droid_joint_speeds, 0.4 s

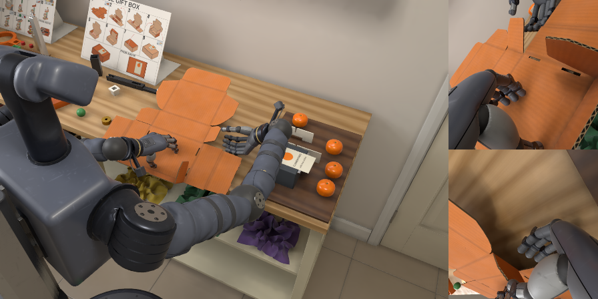R joints 59 8 -42 42 88 -80 75, 630 30 889, -36 93 -10, 34 3 -94, 41, tips 15 19 124, 21 75 125, 4 76 125, -12 76 122, -28 78 109. L joints 7 41 -43 130 -11 -66 45, 457 157 822, 37 9 -92, -91 25 -34, 71, tips 15 -4 124, 21 -90 125, 4 -90 125, -12 -90 122, -28 -92 108. Torso joints 672. Base. Camera -170 -604 1815, 56 45 -70, 64 -77 2

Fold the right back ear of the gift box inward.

[-0.01, -0.21, -0.01, -0.12, -0.05, 0.11, 0.02, 0.57, 0.000, 0.000, 0.000, 0.000, 0.000, 0.000, 0.000, 0.000, 0.000, 0.000, 0.000, 0.000, 0.000, 0.000, 0.000, 0.00, 0.00, 0.00, 0.00, 0.00, 0.00, 0.00, 0.26, 0.000, 0.000, 0.000, 0.000, 0.000, 0.000, 0.000, 0.005, 0.001, 0.000, 0.000, 0.000, 0.000, 0.000, 0.000, 0.000, 0.000, 0.000, 0.000]
